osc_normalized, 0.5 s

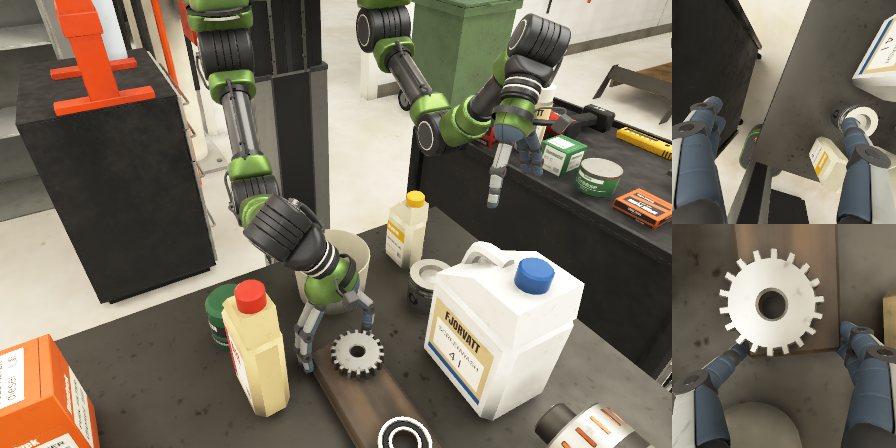R 759 -285 998, 35 -5 -94, 0 -100 5, 93, tips 0 -45 145, 12 65 147, -12 65 147. L 714 95 1169, 20 6 -98, 29 -96 0, 126, tips 0 75 145, 12 -74 147, -12 -74 147. Camera 1165 -509 1601, -70 37 -61, 48 88 -1

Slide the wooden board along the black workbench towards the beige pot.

[-0.002, 0.000, 0.000, 0.000, 0.000, 0.000, -1.00, 0.000, -0.441, 0.039, 0.000, 0.241, -0.015, 0.000, 0.240, -0.015, 0.000, -0.001, 0.000, 0.000, 0.000, 0.000, -1.00, 0.000, 0.000, 0.000, 0.000, 0.000, 0.000, 0.000, 0.000, 0.000]
